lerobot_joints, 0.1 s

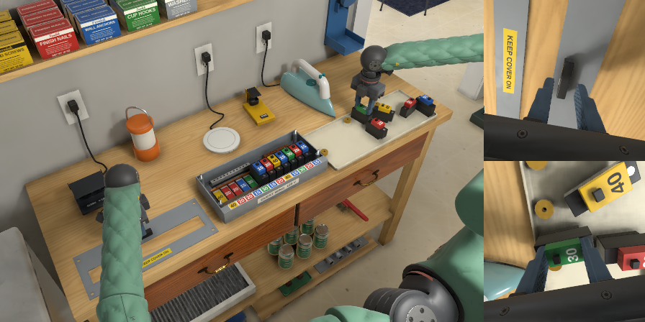R joints 126 55 -123 111 -72 81 -48, 715 -313 63, 0 0 -100, -99 -13 0, 41. L joints 126 73 -123 100 -80 90 -69, 713 587 54, 0 0 -100, 100 -4 0, 28. Torso joints 512. Base. Camera -67 719 1066, 59 -37 -72, -56 -83 -3
{"right_j1.pos": 125.9, "right_j2.pos": 54.7, "right_j3.pos": -122.9, "right_j4.pos": 111.2, "right_j5.pos": -72.5, "right_j6.pos": 80.7, "right_j7.pos": -48.2, "right_grip.pos": 37, "left_j1.pos": 126.2, "left_j2.pos": 73.3, "left_j3.pos": -122.6, "left_j4.pos": 99.5, "left_j5.pos": -80.0, "left_j6.pos": 90.3, "left_j7.pos": -68.6, "left_grip.pos": 25, "t1.pos": 512.4, "forward.pos": 0.0, "left.pos": 0.0, "turn_left.pos": 0.0}

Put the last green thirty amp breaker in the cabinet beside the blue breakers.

{"right_j1.pos": 126.3, "right_j2.pos": 54.8, "right_j3.pos": -122.5, "right_j4.pos": 111.1, "right_j5.pos": -72.1, "right_j6.pos": 81.3, "right_j7.pos": -48.3, "right_grip.pos": 29, "left_j1.pos": 126.2, "left_j2.pos": 73.3, "left_j3.pos": -122.6, "left_j4.pos": 99.5, "left_j5.pos": -80.0, "left_j6.pos": 90.3, "left_j7.pos": -68.6, "left_grip.pos": 25, "t1.pos": 512.5, "forward.pos": 0.0, "left.pos": 0.0, "turn_left.pos": 0.0}
